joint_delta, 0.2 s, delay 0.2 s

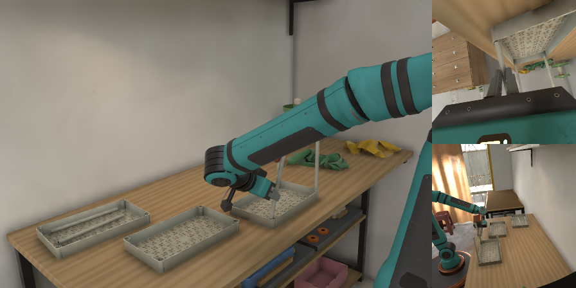R joints 6 -15 135 -53 82 122, 388 -213 99, -26 -77 -58, 94 -33 1, 11. Base. Camera -16 685 518, 53 -81 -26, -84 -54 -4

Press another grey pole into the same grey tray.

R478518516454531545489 B500500500
